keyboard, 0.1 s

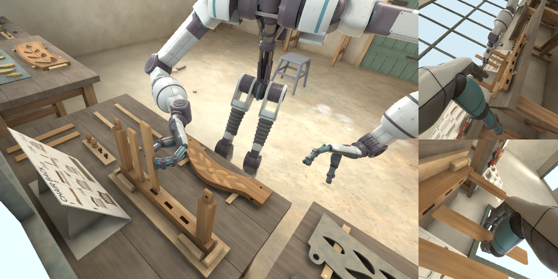R -138 527 511, -67 2 -74, 74 -4 -67, 30, tips 22 32 153, 34 82 155, 10 83 154. L 501 659 617, -56 64 -52, 80 58 -16, 119, tips 21 14 152, 33 -129 154, 9 -130 154. Base. Camera 1465, 5 65 76, 100 -7 0

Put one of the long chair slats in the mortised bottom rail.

R> x15
